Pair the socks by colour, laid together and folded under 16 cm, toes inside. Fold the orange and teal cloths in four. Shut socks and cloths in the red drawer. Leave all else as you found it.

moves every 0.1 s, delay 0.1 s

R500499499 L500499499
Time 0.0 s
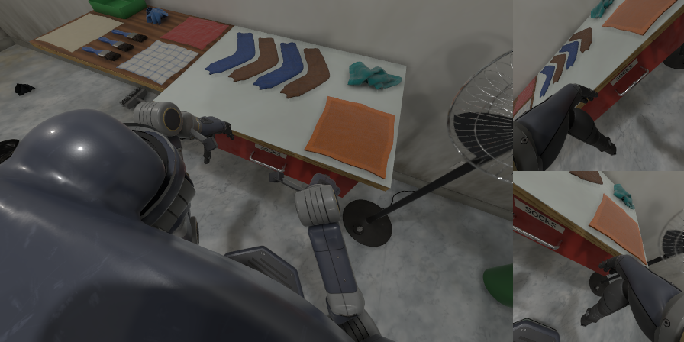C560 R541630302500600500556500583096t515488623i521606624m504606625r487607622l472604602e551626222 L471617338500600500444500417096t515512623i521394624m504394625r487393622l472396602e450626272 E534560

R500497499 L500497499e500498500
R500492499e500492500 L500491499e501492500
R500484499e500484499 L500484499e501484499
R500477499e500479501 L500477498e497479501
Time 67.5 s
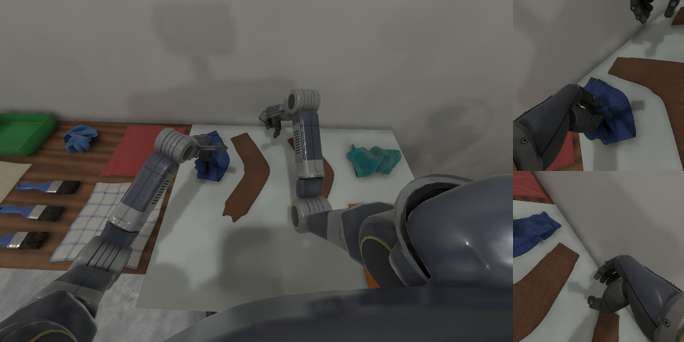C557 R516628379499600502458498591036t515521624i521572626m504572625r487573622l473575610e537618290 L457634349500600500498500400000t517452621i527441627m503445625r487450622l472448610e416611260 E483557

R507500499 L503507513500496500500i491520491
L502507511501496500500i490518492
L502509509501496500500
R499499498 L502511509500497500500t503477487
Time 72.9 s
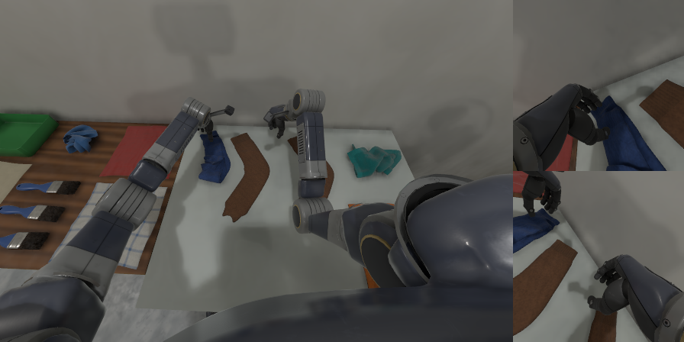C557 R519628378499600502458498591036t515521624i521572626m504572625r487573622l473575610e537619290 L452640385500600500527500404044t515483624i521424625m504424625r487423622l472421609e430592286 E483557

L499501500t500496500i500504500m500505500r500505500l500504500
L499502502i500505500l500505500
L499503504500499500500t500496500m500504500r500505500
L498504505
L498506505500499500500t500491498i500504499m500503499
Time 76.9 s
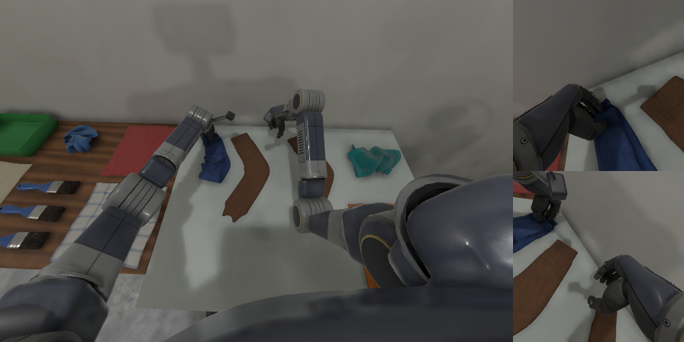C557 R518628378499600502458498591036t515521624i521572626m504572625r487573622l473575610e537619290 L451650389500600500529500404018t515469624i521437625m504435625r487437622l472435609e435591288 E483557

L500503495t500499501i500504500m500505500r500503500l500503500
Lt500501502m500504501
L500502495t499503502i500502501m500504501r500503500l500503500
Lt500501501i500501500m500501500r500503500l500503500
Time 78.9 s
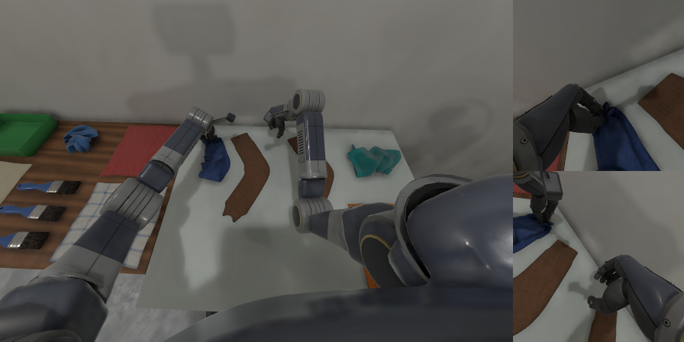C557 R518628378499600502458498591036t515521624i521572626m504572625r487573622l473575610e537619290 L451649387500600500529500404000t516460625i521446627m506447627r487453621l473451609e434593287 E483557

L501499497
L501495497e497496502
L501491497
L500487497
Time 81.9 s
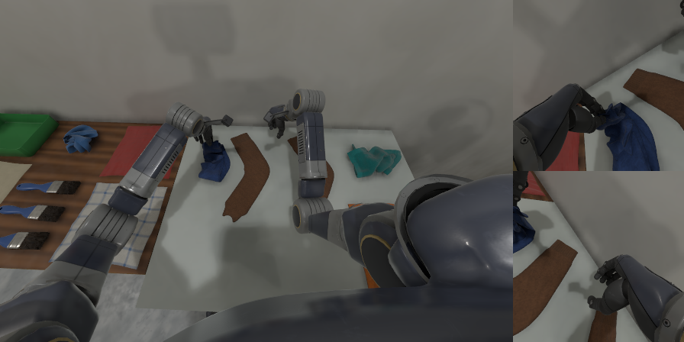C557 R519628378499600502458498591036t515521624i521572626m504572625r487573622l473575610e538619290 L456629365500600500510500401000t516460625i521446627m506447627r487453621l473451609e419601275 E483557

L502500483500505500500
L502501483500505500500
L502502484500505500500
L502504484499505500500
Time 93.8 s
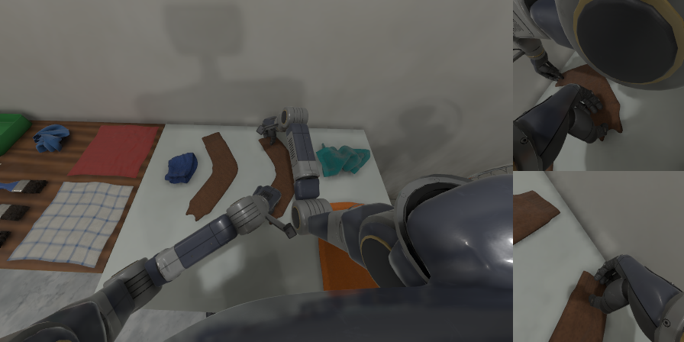C557 R513649387499600501458498591030t515524624i521569625m504569625r487570622l473572610e537619289 L512649307501600502452502413030t515475624i521430625m504431625r487430621l472428609e431622249 E483557

L500503499t500498500r500505500l500505500e498498503
L500503499499500500500t500494499i500503500m500501500e499499501
Rt501500500 Lt501492499
Li500503500m500502500r500502500l500502500
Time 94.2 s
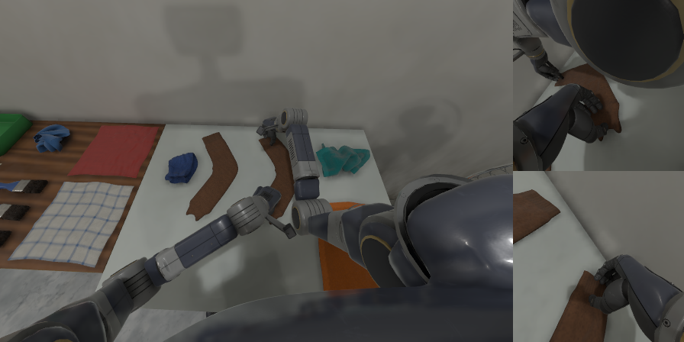C557 R513650387499600502458498591030t514524624i521569625m504569625r487570622l473572610e537619290 L512650307501600502452502412027t515473623i521431625m504431625r487433622l472432609e431622250 E483557

L499502499t500498500r500502500l500502500
Lt500501501r500503500l500502500
Rt501502500i500499500r500494500l500495500 Lt500500501i500502499m500501500l500502500
R500502498t501510498i500495499m500498499 L500502500i500502500m500501500l501502500
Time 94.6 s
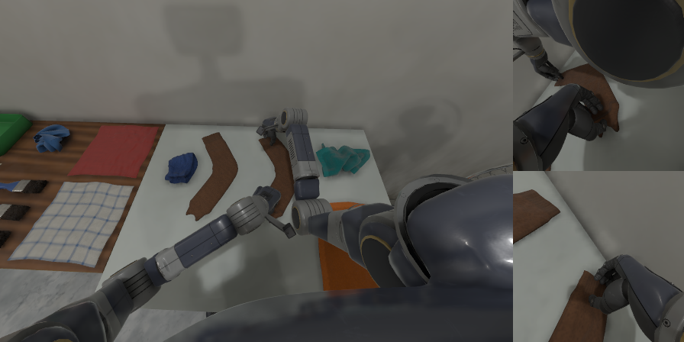C557 R513650387499600502458498591030t515524624i521569625m504569625r487570622l473572610e537619290 L512650307501600502452502413020t516468623i521433625m504433625r487436621l472434609e430622250 E483557

R501502497t502520495i500490498m500495499 Lt500496499i500504500m500503500r500501500
R501502497t503529490i500485496m500492498l500498500 L500502501t501491497i500506499m500504499r500502500l500502500
R501502497t503525490i499486496m500492498r500498500l500497500 L501502501t501486495i500509498m500505499l500502500
R501501496i499490497m500493499r500496500l500496500 L501502501t501487496i500508498m500504499r500502500l500502500
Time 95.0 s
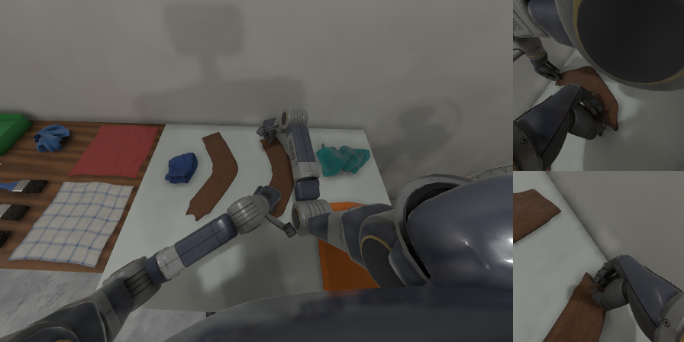C557 R514650386499600502458498591004t517543620i521559623m504564624r487564622l473567610e537619289 L512650308501600502452502413013t516464622i521437625m504436624r487438621l473436609e431621251 E483557

R502500496i499489496m500494499r500496500l500496500 L501501501t501485494i500509497m500505499
R502501496t502512495i500488496m500495499r500496500l500496500 Lt501487495i499509497m500505499r500502500l500502500
R501501496t502514494i500486496m500494499r500497500l500497500 L501501501t502483492i499512496m500506499r500502500l500502500
R501501496r500497500l500497500 L501501501t502483492r500503500l500503500
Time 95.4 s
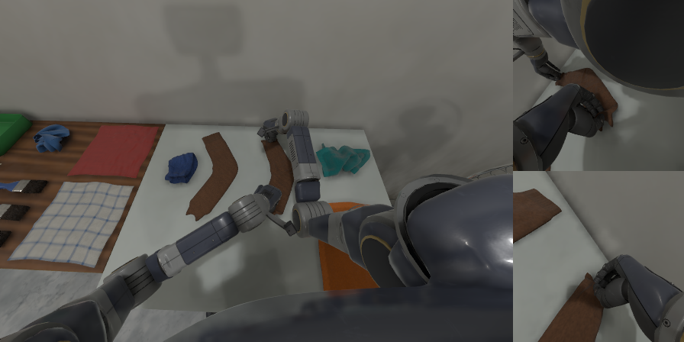C557 R514650385499600502458498591000t516547619i520559624m504559623r487560622l472562610e537620288 L512650309501600501452502413000t516456620i521441624m504442623r487441621l472439609e431621252 E483557

R501501496t502516492i499485494m501494498r500497500l500497500 L501501501t502481490i500514495m500505498r500503500
Ri499484494m501494498r500497500l500497500 L501501502t502480490i500515495m500506498l500502500
R501502497t502517492 Lr500502500l500502500
R502502497i500483494m500494498 L501502501t503479490i498516494
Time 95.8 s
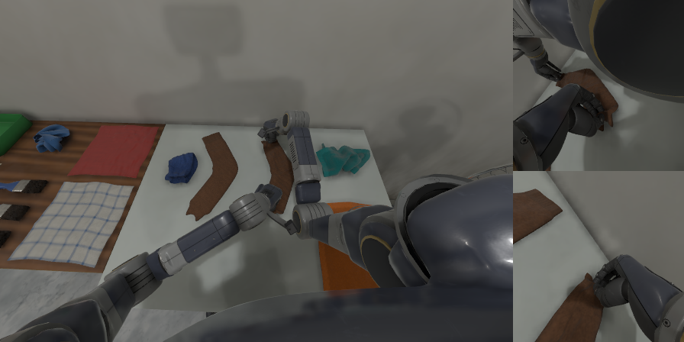C557 R514650385499600502458498591000t516547619i520559624m504557624r487556622l472558610e538620287 L513650310501600502452502413000t516455620i522441624m504444623r487444621l472442609e431621253 E483557

Rt502518491m500493497r500498499l500498500 Lm501506498r500502500l500502500
R501502498t502518490i499482493m500493497 Lt503478489i498516494
R500502498t502518491m501493498r500498500l500498500 Li499517494m501507498r500502500l500502500
Lm500507497
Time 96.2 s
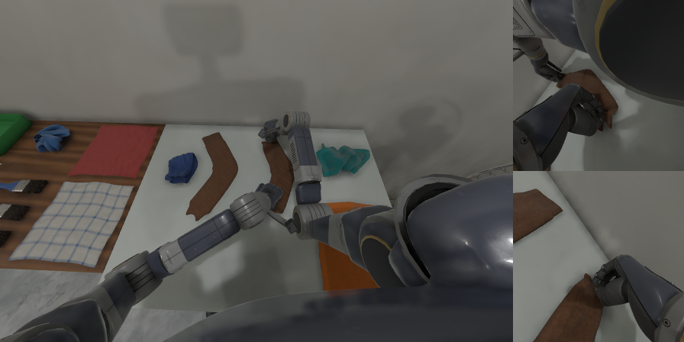C557 R515650384499600502458497591000t517549619i522558625m504555624r487553621l472555610e538621287 L513650310501600502452502413000t515455621i520442625m504444624r487446622l472444609e431620254 E483557

Ri498482493r500499500 Lt504477488i500518493m500508497
Rt502519490i498481492m500493496r500498500l500499500 Lr500501500l500501500
Lt503476488
Rl500499500 Lt503476488i497517493r500501500l500501500
hold
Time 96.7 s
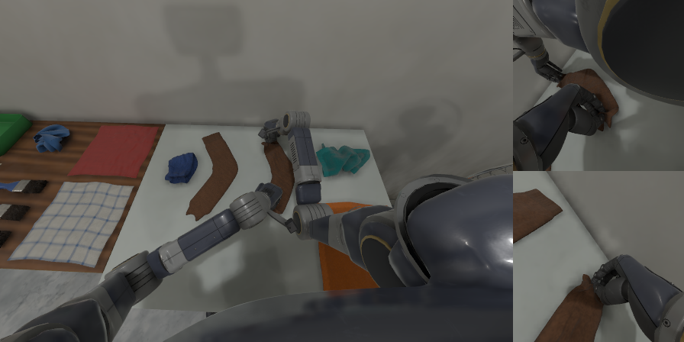C557 R515650384499600502458498591000t517550620i525557625m504554623r487551622l472554610e538621287 L513650310501600502452502413000t516455621i522443625m504445624r487448622l472446609e431620254 E483557

Lm501508497r500501500
Lt504476487l500501500
Li498518492
R500501499 L499501499m500508496r500501500
R499498499l500499500 L499498499
R499493499 L499493500
R498487499 L499487500
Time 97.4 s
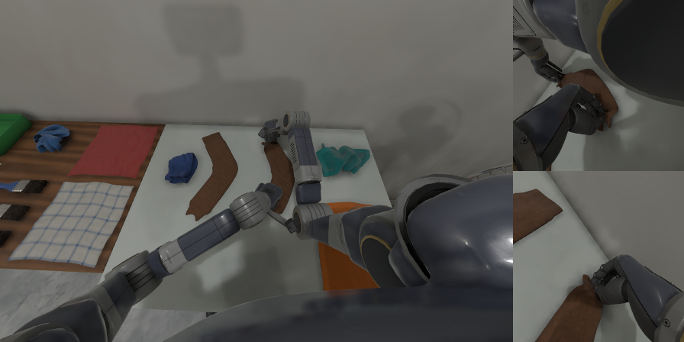C557 R515650384499600502458498591000t517551619i525557625m504554623r487551622l472553610e538620287 L513650310501600501452502413000t515455622i521443625m504445625r487449622l472447609e431620254 E483557

R498483498 L498484499
R498482498 L498483499
R497483499 L497483500
R495484499 L495483500
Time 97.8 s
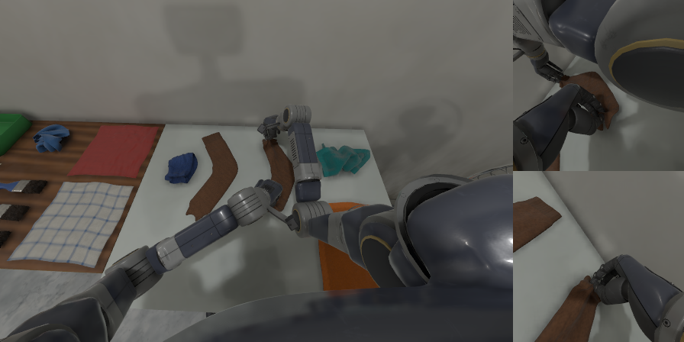C557 R514643384499600502458498591000t517551619i525557625m504554623r487551622l472552610e537620288 L512644310501600501452501412000t515455621i521443625m504445625r487450622l472447609e431619256 E483557

R492483499 L493483500
R490482499 L490483500
R488482499 L488483500
R487483499 L486484500
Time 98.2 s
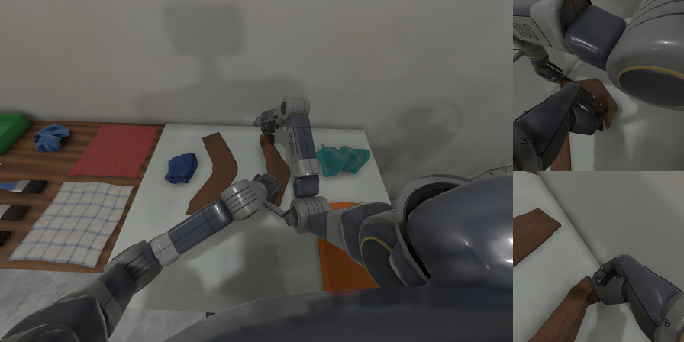C557 R511637383499600502458498591000t517551619i525557625m504554623r487551622l472552610e536618291 L509636310501600501452502413000t515455621i521443625m504445625r487450622l472447609e430618258 E483557

R485485499 L485486500e491496503
R484488499 L484488500
R482491499 L482491500
R478493499 L479493500
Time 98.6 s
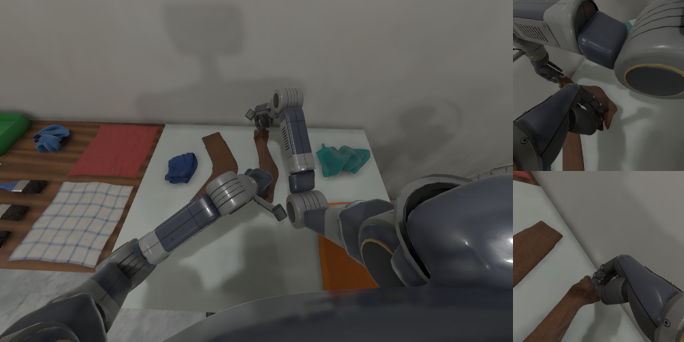C557 R505630384499600502458498591000t517551619i525557625m504554623r487551622l472552610e533616294 L503630311501600501452502413000t515455621i521443625m504445625r487450622l472447609e427616259 E483557

R474494499 L475495500
R471496499 L471496501
R469496500 L469497501
R470497500 L470497500
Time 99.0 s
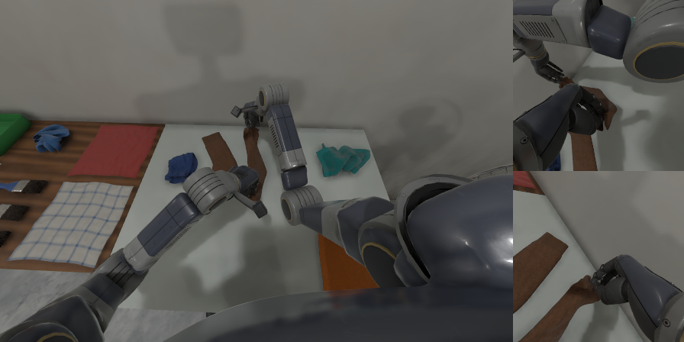C557 R494628384499600501458498591000t517551619i525557625m504554623r487551622l472552610e529614296 L492628312501600501452502412000t515455621i521443625m504445625r487450622l472447609e423618253 E483557

R475497500 L475497500
R482497499 L482498500
R489498499 L489499500e494499496
hold
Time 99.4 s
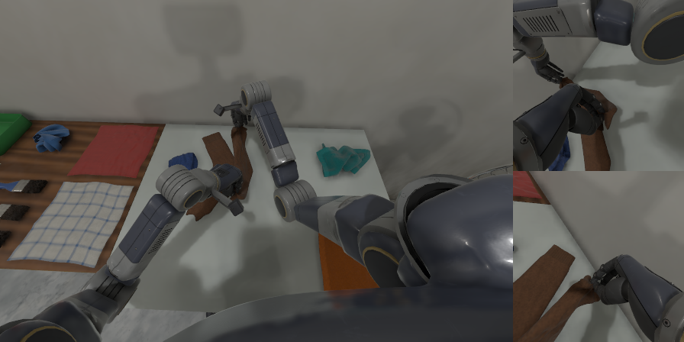C557 R483627384499600501458498591000t517551619i525557625m504554623r487551622l472552610e525611298 L482627312501600501452502413000t515455621i521443625m504445625r487450622l472447609e420619246 E483557

hold
hold
hold
L500500499
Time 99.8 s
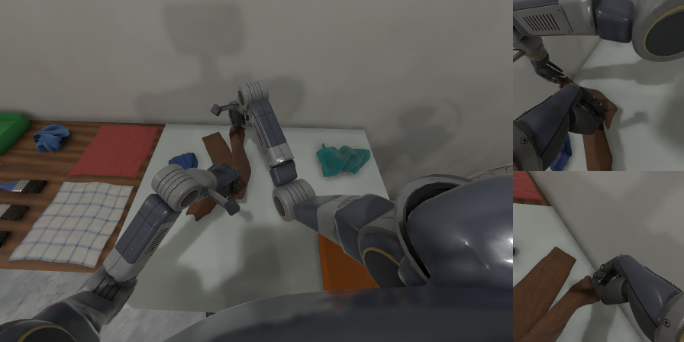C557 R482627384499600502458498591000t517551619i525557625m504554623r487551622l472552610e525611298 L480627312501600501452501413000t515455621i521443625m504445625r487450622l472447609e419619246 E483557

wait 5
R497500499 L497500499
R494501499 L494501499
R489501500 L490502499
R485502500 L486503500
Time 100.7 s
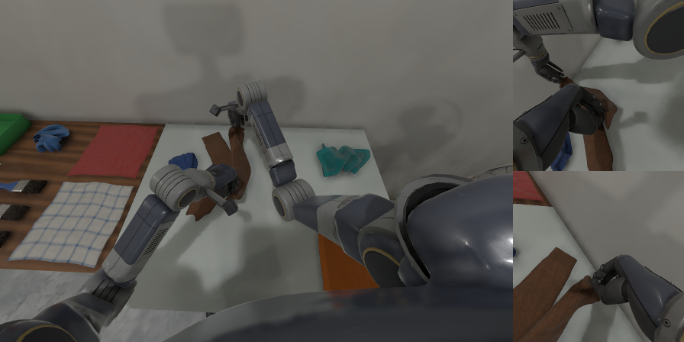C557 R481627384499600501458498591000t517551619i525557625m504554623r487551622l472552610e524611298 L479627312501600501452501412000t515455621i521443625m504445625r487450622l472447609e419619245 E483557

R482504499 L482504500
R482505500 L481505500
R482505500 L482505500
R483505500 L483506500
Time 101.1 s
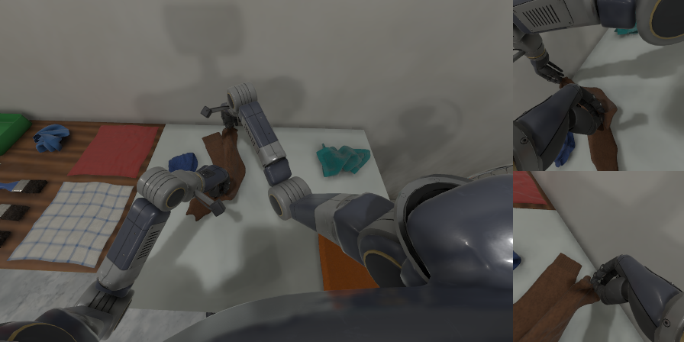C557 R473629384499600501458498591000t517551619i525557625m504554623r487551622l472552610e522609298 L472629312501600501452502413000t515455621i521443625m504445625r487450622l472447609e419621239 E483557

R485505500 L485506499
R487506499 L487506499
R488507500 L488507499e500501490
R488507500 L488508499
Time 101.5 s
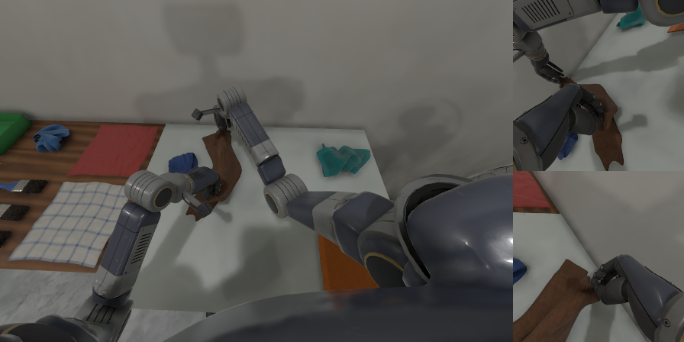C557 R466632384499600501458498591000t517551619i525557625m504554623r487551622l472552610e519607299 L465632313501600501452502413000t515455621i521443625m504445625r487450622l472447609e420622233 E483557

R488508500 L488509499
R489509500 L489509499
R490509500 L489509500
R490509500 L489510500
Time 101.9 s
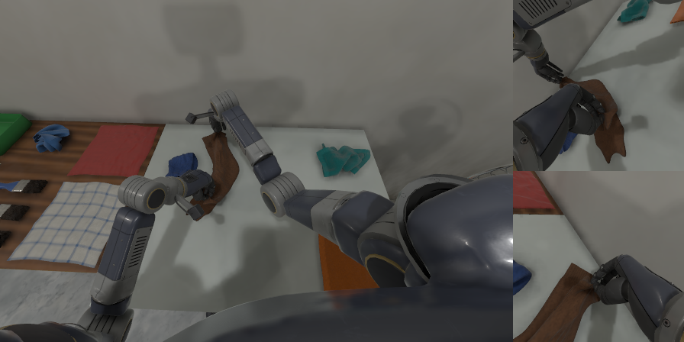C557 R461636385499600501458498591000t517551619i525557625m504554623r487551622l472552610e517606299 L460636313501600501452502412000t515455621i521443625m504445625r487450622l472447609e422624228 E483557

R490510500 L490511499
R491510500 L491511499
R492510499 L492510499
R493510499 L493510498
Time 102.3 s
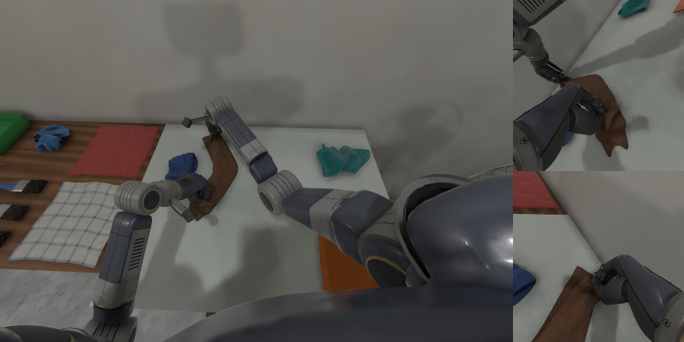C557 R456640385499600502458498591000t517551619i525557625m504554623r487551622l472552610e515604300 L455640313501600501452502413000t515455621i521443625m504445625r487450622l472447609e425625224 E483557

R494509500 L494510498
R496509501 L495510498
R496509501 L496511498
R497509500 L496510498
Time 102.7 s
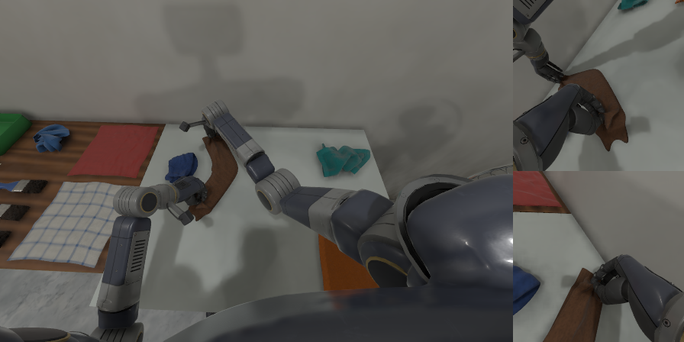C557 R454645386499600501458498591000t517551619i525557625m504554623r487551622l472552610e514603300 L452645313501600501452502413000t515455621i521443625m504445625r487450622l472447609e429626221 E483557

R498507500 L497507498
R498505500 L498505498e501500497
L500503498
hold
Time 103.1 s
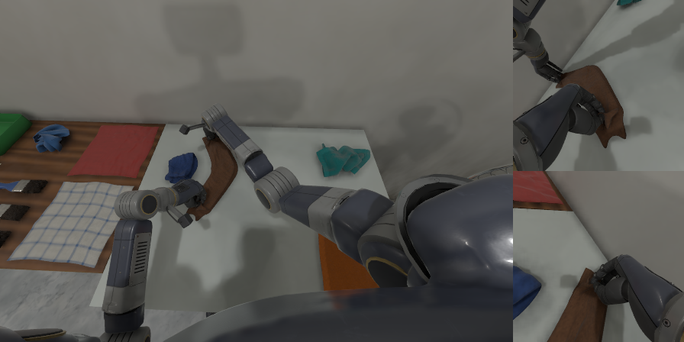C557 R452648386499600502458498591000t517551619i525557625m504554623r487551622l472552610e513602301 L450648312501600501452502413000t515455621i521443625m504445625r487450622l472447609e433626219 E483557

hold
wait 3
R502500500
hold
hold
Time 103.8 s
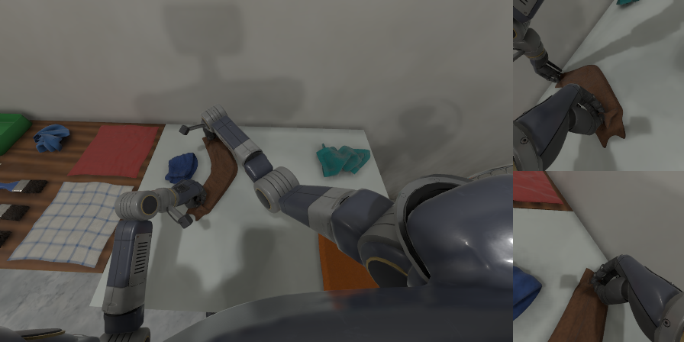C557 R452649386499600502458498591000t517551619i525557625m504554623r487551622l472552610e513602301 L450649312501600501452501413000t515455621i521443625m504445625r487450622l472447609e433626219 E483557

R501499499
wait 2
R501500499
R501501499 L500501499
R501502499 L500502499
Ri495482493m501494498 L501502499
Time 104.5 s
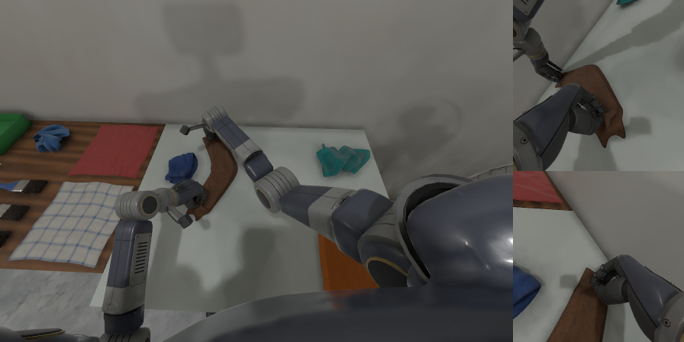C557 R452649386499600502458498591000t517551619i525557625m504554623r487551622l472552610e513602301 L450649312501600501452501413000t515455621i521443625m504445625r487450622l472447609e433626219 E483557

R500501499t501510495i495486495m500496499r500502500l500502500 Lt503483492i499514494m500506497r500498500l500498500
Rt499495502i497495498m500502501r500507500l499507500 L501501498t501499499i499504498m500499499r500493500l500494500
R501501500t499485504i498503499m500507501r500507499l500507500 L500501498t500510502i499498500m500495500r501492500l500491500
R501501501t499483505i498503500r500507500l501506500 L500501498t500512503i499497500m501494501r500492500
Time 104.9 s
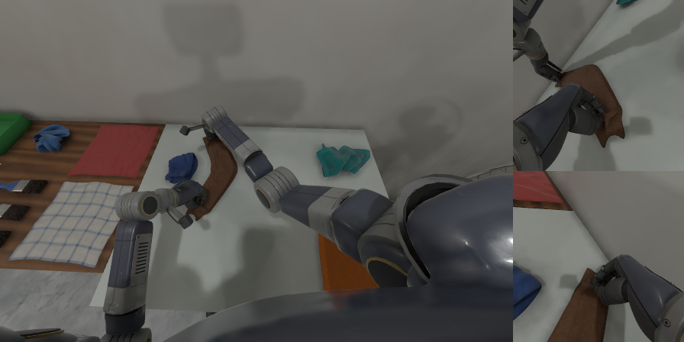C557 R452649387499600502458498591000t516547621i522556625m504554624r487555622l472557610e513602301 L450649312501600501452502412000t515456622i521442625m504444624r487445621l472443609e434627219 E483557

R500500501t499482504i499508501m500509501r500507500l500506500 L499501497t500515503i500494500m500492501r500493500l500493500
R500500501t499484503i499508501l500506500 L499500497i500493501m500492501r500495500
R500501501t500484501i499507500r500505500l500506500 L499501497t500509501i500492501m500492501r500496500l501495500
R500502501t500487500i500503500m500502500 L499501497t500508501i500492501m500492501r500496500l501496500
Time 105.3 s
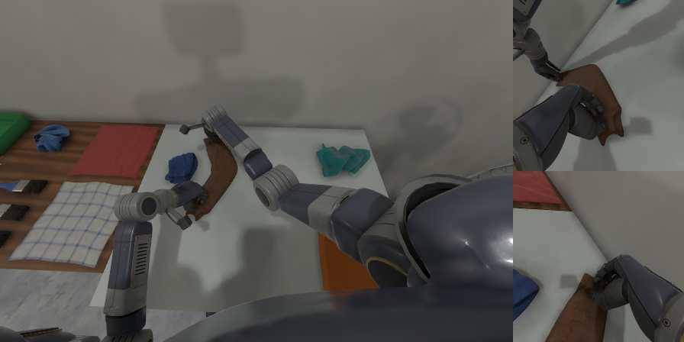C557 R452649388499600502458498591019t515530625i521564625m504564625r487563621l472564610e513601302 L450649311501600501452502413019t515470624i521437625m504436625r488437621l472435609e434627218 E483557

R500502501t500489500i500502500m500503500r500504500l501504500 L499501496t500507500i500493500m500493501r500496500l500496500
R500502501t500490500i501503500m500504500r500505500l500505500 Lt500507499i500492500m500493500r500495500l500496500
R500502501i500503500 L499501497t500506499m500494500
R500502501t501493500i500504500m500504500r500504500l500504500 L499501497t500507499i501493500m500493500r500496500l500496500
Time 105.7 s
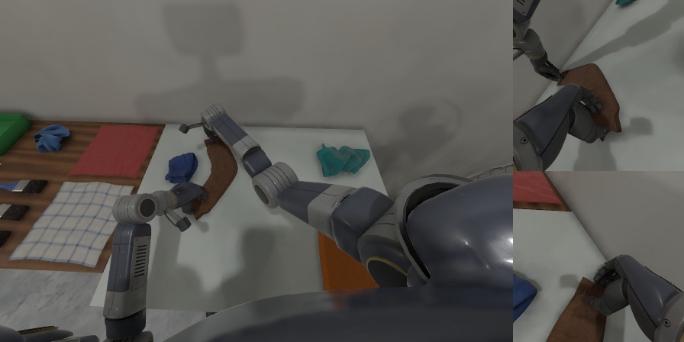C557 R451649389499600502458498591033t514519624i521568625m504568625r487568621l472570610e512600303 L449649311501600501452502413034t515478624i521429625m504429625r487432621l472430609e435627217 E483557

R501501501 L499501497t500501500
R501501501t501495500i500504500m500504500r500504500l500504500 L499501497m500496500r500501500l500500499
R500501501t501497500m500503500 L500501496t500497500i500501500m500500501r500501500l500501500
R500501501t500499500 Lt501492499i499505500m500503500r500501500
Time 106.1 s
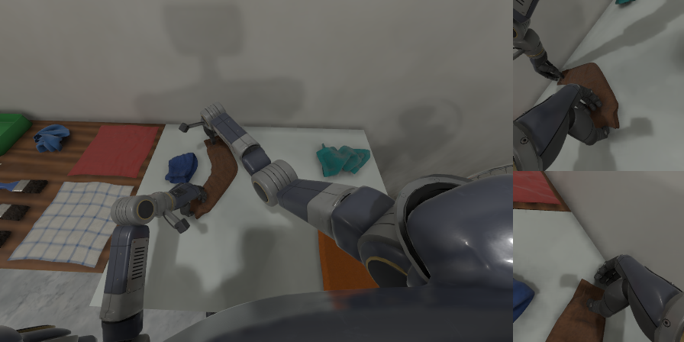C557 R451649390499600501458498591042t515515624i521572625m504572625r487573621l472574610e512598304 L449650310501600501452502413041t515480624i521424625m504424625r487430621l472428609e434626216 E483557

Rt500501500 L500501497t500499500i499500500m500500501r500498500l500498500
R501501500500500500500t500504501i500499500m500499500r500499500l500499500 L500500498t500498500i500501500m500499500r500499500l500499500
R501498499t500506501 L500497499t500501501i500499500r500497500l500497500
R501494499t500506500 L500493499t500504501i500498500m500499500r500495500l500495500
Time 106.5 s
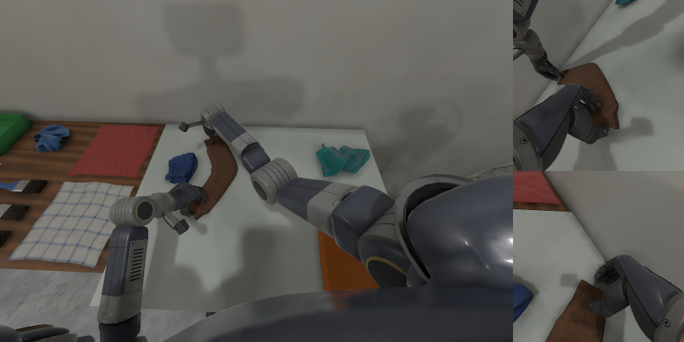C557 R451649390499600501458499591042t515515624i521573625m504573625r487573621l472575610e511597304 L448649309501600501452502413037t515477624i521426625m504424625r487429621l472427609e433626215 E483557

R501489499i500497500m500498500r500493500l500493500 L500490499t500507500i500497500m500499500r500494500l500494500
R501484499t500503500i501500500m500501500r501500500l500500499 L501489499t500506500m500499500e507502506
R500482499t500501500i500501500m500501500r500502500 L502492499
R501483499 L503495500r500499500
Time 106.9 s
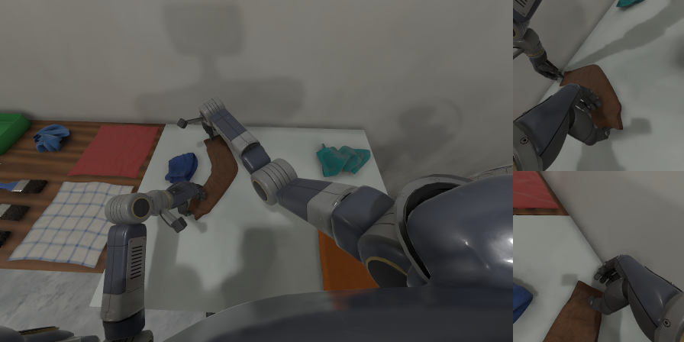C557 R451644390499600501458499591036t515521624i521571625m504572625r488571622l472572609e512598304 L448645309501600501452502413045t515483624i521423625m504423625r487423622l472421609e435627217 E483557

R505484498 L503498501
R511486497 L503499502
R519487495 L502499502
R526486493 L502499502
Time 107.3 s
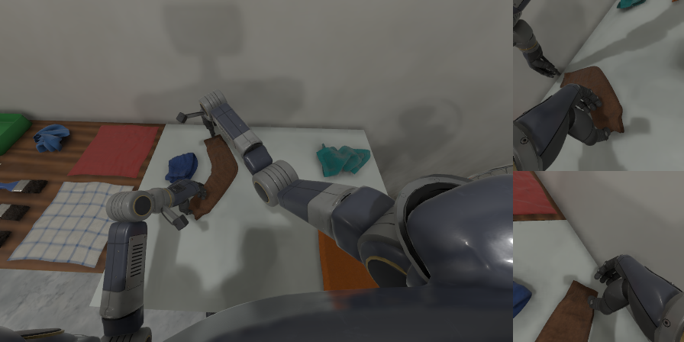C557 R454638389499600502458498591036t515521624i521572625m504573625r487573622l472575609e512599303 L449645310501600501452501413046t515484624i521423625m504423625r487422621l472421609e434627218 E483557

R532487491
R535487491
R538488491
R539490490
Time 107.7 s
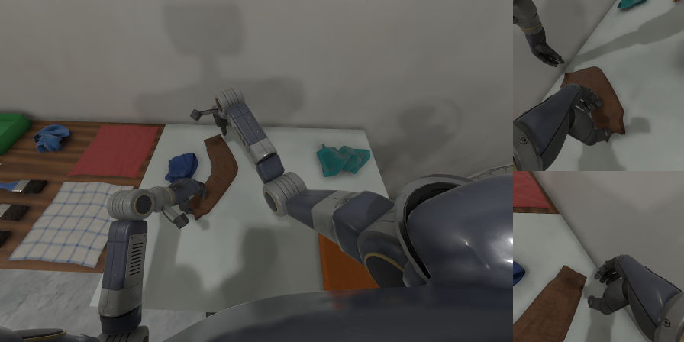C557 R467632386499600502458498591036t515521624i521572625m504573625r487573622l472575609e519606300 L450644311501600501452501413046t515484624i521423625m504423625r487422621l472421609e432626219 E483557

R538493490
R536494491
R536496493
R537497493
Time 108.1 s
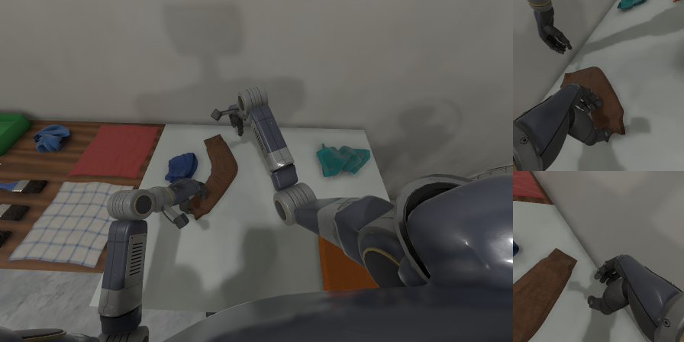C557 R484629382499600502458498591036t515521624i521572625m504573625r487573622l472575609e526612296 L450644311501600501452501413046t515484624i521423625m504423625r487422621l472421609e432626219 E483557

R539498494
R541498494
R542498495
R540498496
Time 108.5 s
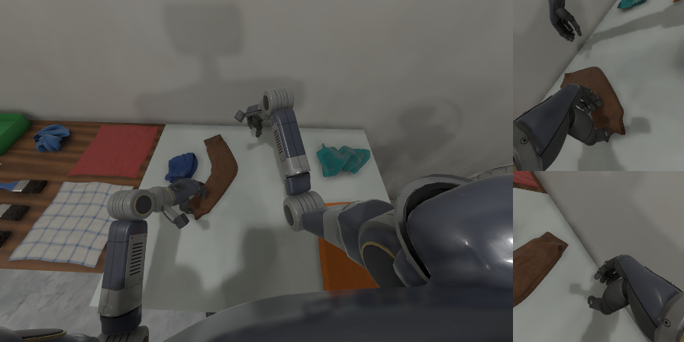C557 R501628380499600502458498591036t515521624i521572625m504573625r487573622l472575609e532616292 L450644311501600501452501413046t515484624i521423625m504423625r487422621l472421609e432626219 E483557

R535498496
R530499497
R522499498
R515499498
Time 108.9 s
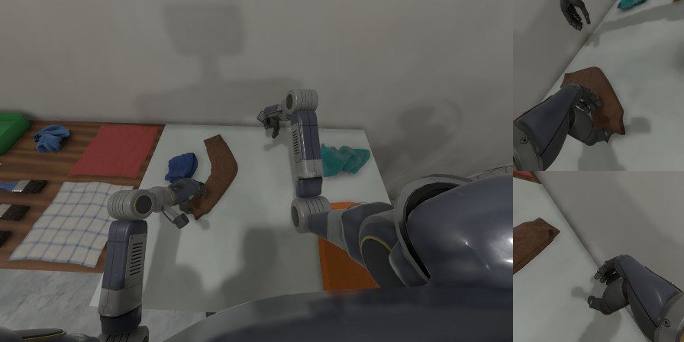C557 R515628378499600501458498591036t515521624i521572625m504573625r487573622l472575609e537618291 L449644311501600501452501413046t515484624i521423625m504423625r487422621l472421609e432626219 E483557

R507499498
hold
hold
hold
hold
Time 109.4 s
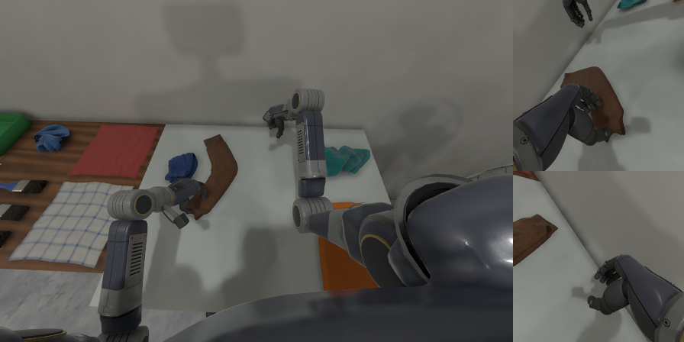C557 R518628378499600501458499591036t515521624i521572625m504573625r487573622l472575609e538619291 L450644311501600501452501413046t515484624i521423625m504423625r487422621l472421609e432626219 E483557

hold
hold
R499500500
hold
R500499499
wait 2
L502501500
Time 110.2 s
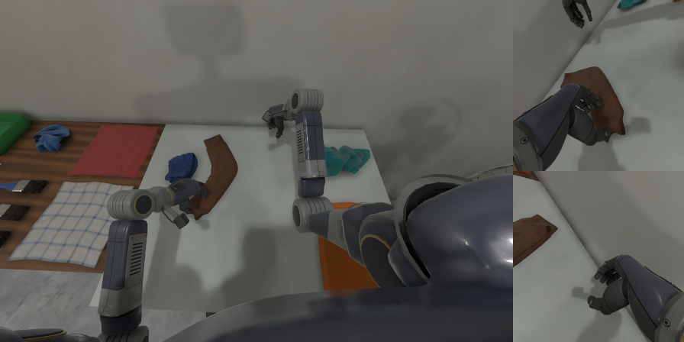C557 R518628378499600501458499591036t515521624i521572625m504573625r487573622l472575609e538618291 L450644311501600501452501413046t515484624i521423625m504423625r487422621l472421609e432626219 E483557

L503503502
L503505503
L503506502
L502506501
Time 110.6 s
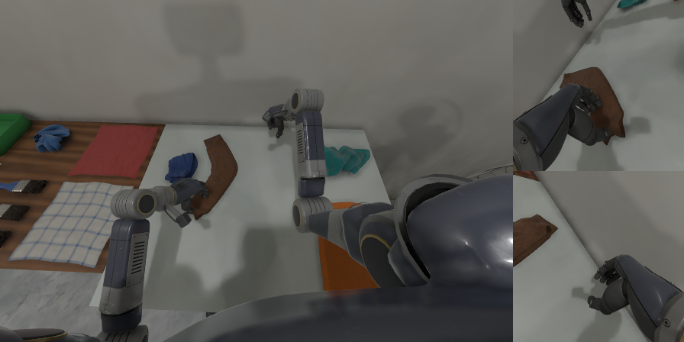C557 R518628378499600501458499591036t515521624i521572625m504573625r487573622l472575609e538618291 L450646312501600501452501413046t515484624i521423625m504423625r487422621l472421609e431626220 E483557

L501506500
L500507500
L500507499
L500505499
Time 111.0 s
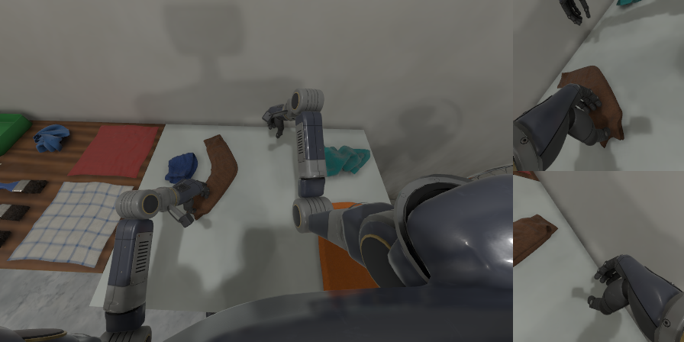C557 R518628378499600501458499591036t515521624i521572625m504573625r487573622l472575609e538619291 L451649313501600501452501412046t515484624i521423625m504423625r487422621l472421609e433627219 E483557

L500504499
hold
hold
L500503500r500503500l500503500
